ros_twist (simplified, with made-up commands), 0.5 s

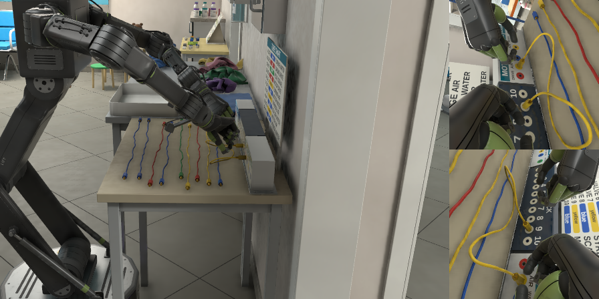R 585 -228 64, 56 -17 -81, 33 94 3, 6, tips 18 32 106, 18 62 108, 6 43 74, -10 40 66, -21 39 60. L 579 -45 72, 56 14 -82, -30 95 -4, 6, tips 18 -32 106, 18 -62 108, 7 -43 74, -10 -40 66, -21 -39 60. Base. Camera 469 -1667 597, 6 94 -34, 100 -5 3

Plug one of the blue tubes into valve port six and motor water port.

right_twist: {linear: {x: -0.033, y: -0.068, z: 0.024}, angular: {x: 0.01, y: 0.03, z: -0.72}}
right_gripper: {position: 0.006}
right_thumb: {thumb_x: 0.000, thumb_y: 0.000, thumb_z: 0.000}
right_index: {index_x: 0.000, index_y: 0.000, index_z: 0.000}
right_middle: {middle_x: 0.000, middle_y: 0.000, middle_z: 0.000}
right_ring: {ring_x: 0.000, ring_y: 0.000, ring_z: 0.000}
right_little: {little_x: 0.000, little_y: 0.000, little_z: 0.000}
left_twist: {linear: {x: -0.027, y: 0.171, z: 0.009}, angular: {x: -0.01, y: 0.03, z: 0.72}}
left_gripper: {position: 0.006}
left_thumb: {thumb_x: 0.000, thumb_y: 0.000, thumb_z: 0.000}
left_index: {index_x: 0.000, index_y: 0.000, index_z: 0.000}
left_middle: {middle_x: 0.000, middle_y: 0.000, middle_z: 0.000}
left_ring: {ring_x: 0.000, ring_y: 0.000, ring_z: 0.000}
left_little: {little_x: 0.000, little_y: 0.000, little_z: 0.000}
cmd_vel: {linear: {x: 0.000, y: 0.000}, angular: {z: 0.000}}
